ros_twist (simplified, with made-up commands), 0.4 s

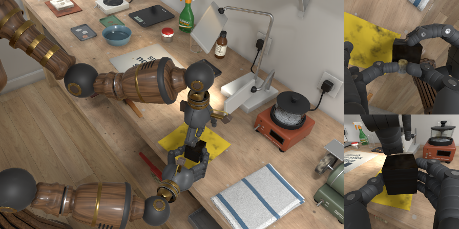R 696 120 1024, 34 94 -9, 94 -34 0, 44, tips 0 -32 145, 23 29 146, 0 29 146, -23 29 146. L 700 143 1067, 7 -3 -100, -34 -94 0, 9, tips 0 16 129, 23 -82 143, 0 -11 130, -23 -82 143. Camera 682 -499 1820, -7 70 -72, 99 14 4

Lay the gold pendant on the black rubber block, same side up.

right_twist: {linear: {x: 0.000, y: 0.000, z: 0.000}, angular: {x: 0.00, y: 0.00, z: 0.00}}
right_gripper: {position: 0.029}
right_thumb: {thumb_x: 0.000, thumb_y: 0.000, thumb_z: 0.000}
right_index: {index_x: 0.000, index_y: 0.000, index_z: 0.000}
right_middle: {middle_x: 0.000, middle_y: 0.000, middle_z: 0.000}
right_ring: {ring_x: 0.000, ring_y: 0.000, ring_z: 0.000}
left_twist: {linear: {x: 0.008, y: -0.021, z: -0.038}, angular: {x: 0.00, y: -0.01, z: 0.00}}
left_gripper: {position: 0.000}
left_thumb: {thumb_x: 0.000, thumb_y: 0.000, thumb_z: 0.000}
left_index: {index_x: 0.000, index_y: 0.000, index_z: 0.000}
left_middle: {middle_x: 0.000, middle_y: 0.000, middle_z: 0.000}
left_ring: {ring_x: 0.000, ring_y: 0.000, ring_z: 0.000}
